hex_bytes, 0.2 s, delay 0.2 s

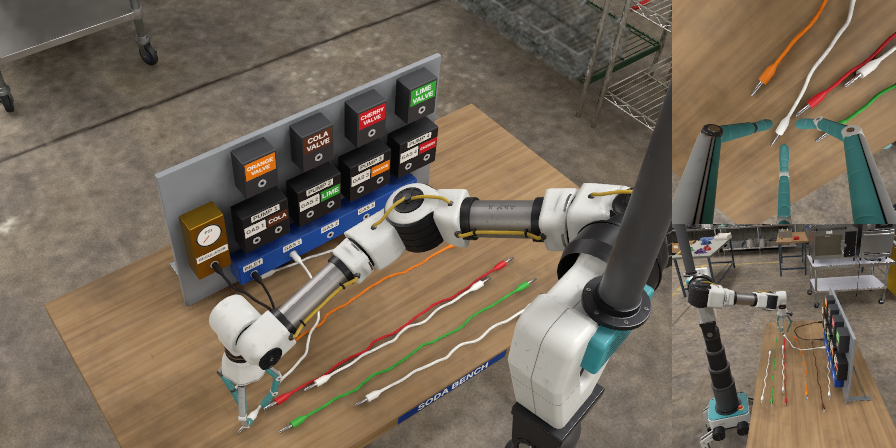R -187 1449 858, 0 100 0, 83 0 -56, 40, tips 0 -26 199, 23 13 199, -23 13 199. Base. Camera 1492, -1 73 69, 100 1 0

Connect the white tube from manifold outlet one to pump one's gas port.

80781A8947FD7FE7E3D3080081A8007F37F380081A7E6800800800800
